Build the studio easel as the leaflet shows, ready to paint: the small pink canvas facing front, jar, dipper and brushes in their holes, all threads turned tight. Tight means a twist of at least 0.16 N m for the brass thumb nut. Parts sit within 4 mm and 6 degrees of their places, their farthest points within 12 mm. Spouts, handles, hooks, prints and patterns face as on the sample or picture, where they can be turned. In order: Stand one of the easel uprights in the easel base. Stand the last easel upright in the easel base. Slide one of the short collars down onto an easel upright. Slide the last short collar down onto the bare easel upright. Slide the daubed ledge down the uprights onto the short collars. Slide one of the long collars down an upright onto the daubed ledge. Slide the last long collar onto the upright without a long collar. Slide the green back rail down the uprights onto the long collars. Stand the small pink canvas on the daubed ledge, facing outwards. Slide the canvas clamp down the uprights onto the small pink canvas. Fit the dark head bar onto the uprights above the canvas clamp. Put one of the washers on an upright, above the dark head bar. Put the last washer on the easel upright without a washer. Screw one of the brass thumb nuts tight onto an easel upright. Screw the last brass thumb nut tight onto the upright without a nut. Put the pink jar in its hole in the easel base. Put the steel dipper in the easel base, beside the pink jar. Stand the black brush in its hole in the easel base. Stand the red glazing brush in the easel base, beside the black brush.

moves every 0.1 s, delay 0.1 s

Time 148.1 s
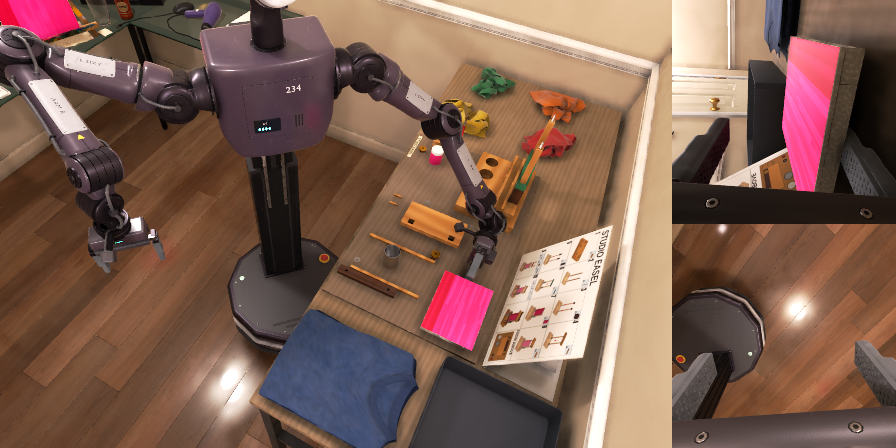C553 R393734392500600500404500471110e352636448 L607791413453519414509598517077e585716501

L499499501500500500460
L500499501500500500461
hold
hold
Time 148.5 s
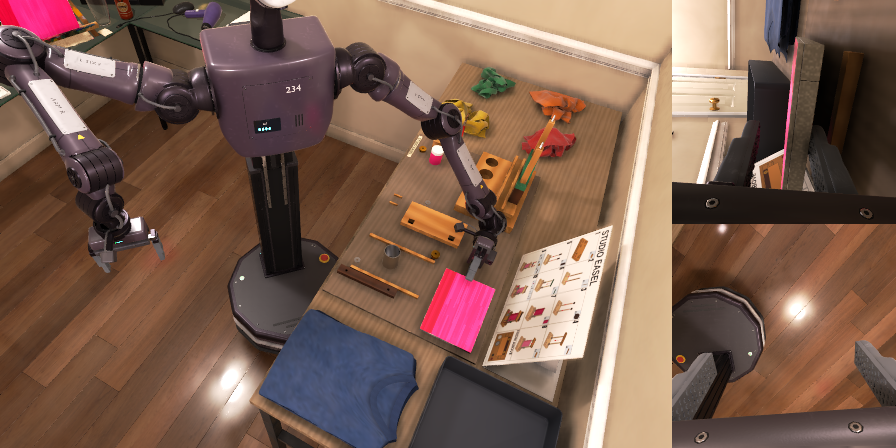C553 R393734392500600500404500471110e352636448 L607791413453519414509598517030e585716501

hold
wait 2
L499499501499500500497
L499499501499500500496
hold
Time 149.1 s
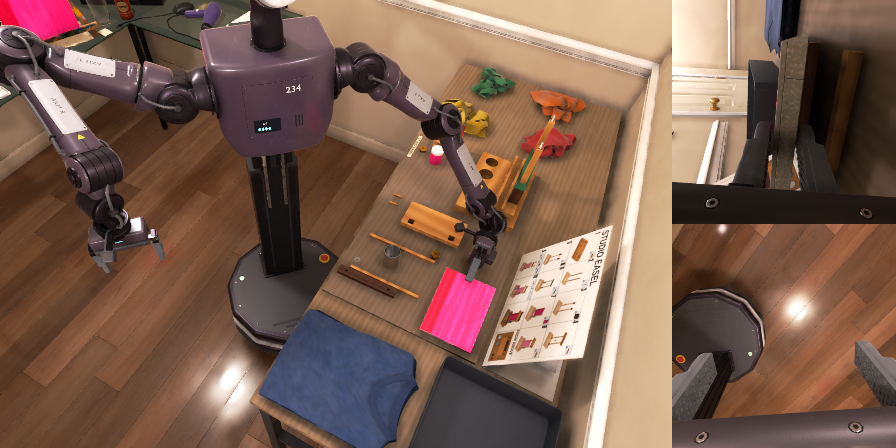C553 R393734392500600500404500471110e352636448 L607791413453519414509598517020e584716501

hold
hold
hold
hold
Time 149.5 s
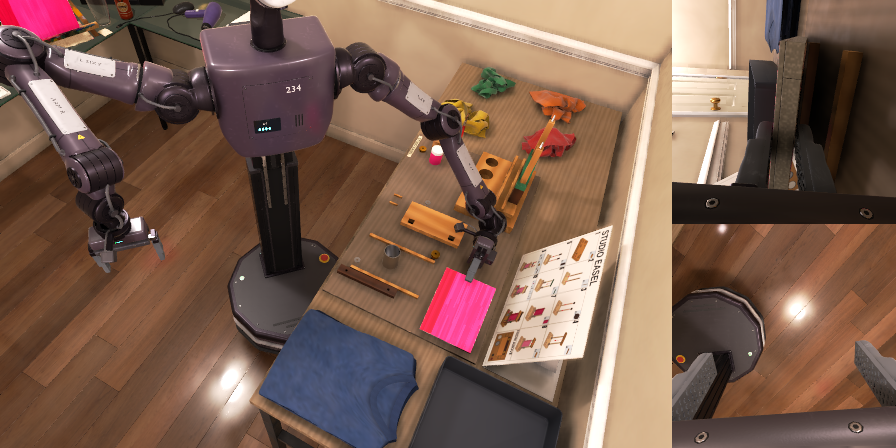C553 R393734392500600500404500471110e352636448 L607791413453519414509598517017e584716501

L499498501500500500497
hold
hold
hold
L499495501
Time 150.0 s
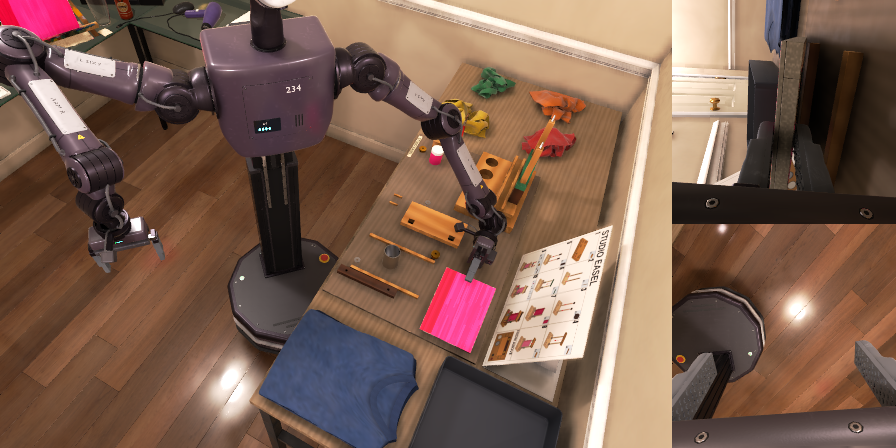C553 R393734392500600500404500471110e352636448 L607791413453519414509598517016e585716501

L499489502500500499500
L497478508501502499500
L493468516503505498500
L491461527506509496500
